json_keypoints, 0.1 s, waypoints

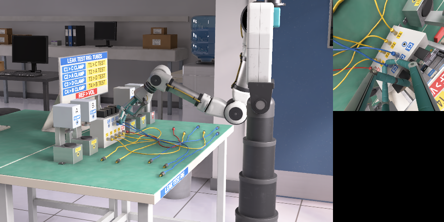R 626 -296 100, 66 -9 -74, 74 -10 67, 39, tips 0 53 154, 9 -8 197, -8 -9 196. Base. Camera -21 1854 562, 20 -96 -18, -98 -20 0
{"arm": {"points": [546.5, -285.4, 189.6, 604.1, -293.1, 80.6, 647.5, -299.0, 119.9], "thumb": [0.0, 53.1, 154.2], "index": [8.7, -8.5, 196.6], "middle": [-8.4, -8.9, 196.5]}, "base": [0.0, 0.0, 0.000]}

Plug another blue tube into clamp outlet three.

{"arm": {"points": [539.3, -284.4, 185.9, 597.1, -292.5, 76.6, 642.4, -298.6, 118.5], "thumb": [0.0, 53.1, 154.1], "index": [-12.6, -2.6, 191.5], "middle": [14.4, -4.1, 189.5]}, "base": [0.1, 0.0, 0.000]}
